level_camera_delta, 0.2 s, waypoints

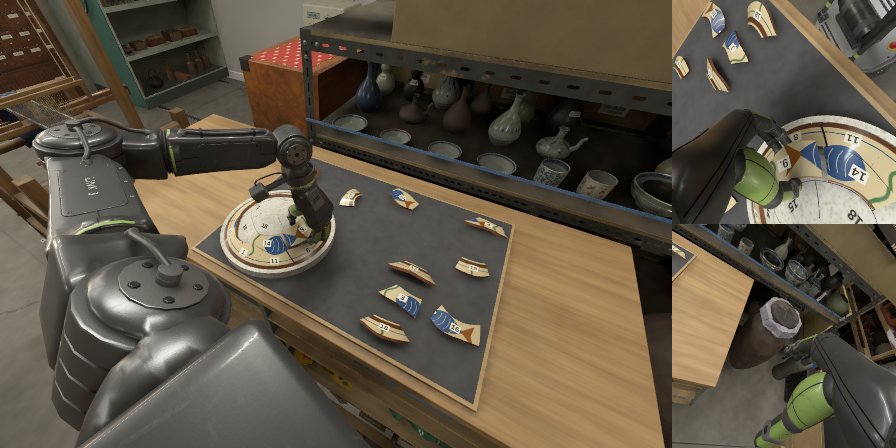R 470 229 -114, 0 100 0, 71 0 70, 96, tips 15 -12 123, 21 106 124, 4 106 125, -13 107 122, -28 104 102. L -81 501 467, -36 88 31, -75 -47 46, 39, tips 15 -20 124, 24 -75 125, 6 -73 125, -10 -43 56, -22 -42 51. Base. Head 46 46. Camera 592, 0 72 70, 100 0 0

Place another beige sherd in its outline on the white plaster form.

R500500500500500500500t500500500 L496508504499501501485t501489498i499507499m500506498r500500500l501501500 E499500
